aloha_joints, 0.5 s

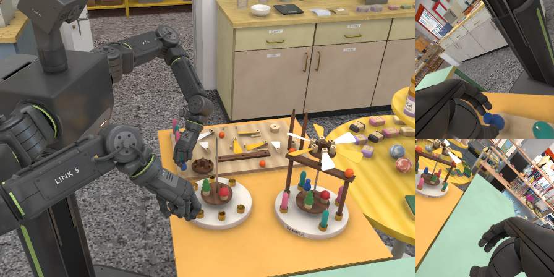R joints 113 75 -97 129 78 -72 48, 454 -250 334, 0 0 -100, 99 17 0, 30, tips 12 18 104, 20 61 105, 6 60 105, -8 34 55, -18 33 50. L joints 82 80 -118 122 111 -49 -86, 292 251 70, 0 0 -100, 30 95 0, 23, tips 13 -22 105, 20 -57 105, 5 -57 105, -9 -33 56, -18 -33 50. Torso joints 783. Base. Camera 668 -802 909, -22 80 -56, 97 26 -1
[1.427, 1.401, -2.061, 2.132, 1.939, -0.850, -1.494, 0.28, 0.013, -0.022, 0.105, 0.020, -0.057, 0.105, 0.005, -0.057, 0.105, -0.009, -0.033, 0.056, -0.018, -0.033, 0.050, 1.977, 1.303, -1.690, 2.254, 1.359, -1.265, 0.831, 0.37, 0.012, 0.018, 0.104, 0.020, 0.061, 0.105, 0.006, 0.060, 0.105, -0.008, 0.034, 0.055, -0.018, 0.033, 0.050, 0.783, 0.000, 0.000, 0.000]

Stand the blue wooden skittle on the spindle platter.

[1.420, 1.396, -2.063, 2.126, 1.938, -0.842, -1.500, 0.07, 0.013, -0.032, 0.105, 0.020, -0.051, 0.105, 0.005, -0.048, 0.105, -0.009, -0.033, 0.056, -0.017, -0.033, 0.050, 1.977, 1.303, -1.690, 2.254, 1.359, -1.265, 0.831, 0.37, 0.012, 0.018, 0.104, 0.020, 0.060, 0.105, 0.006, 0.060, 0.105, -0.009, 0.034, 0.055, -0.017, 0.033, 0.050, 0.783, 0.000, 0.000, 0.000]
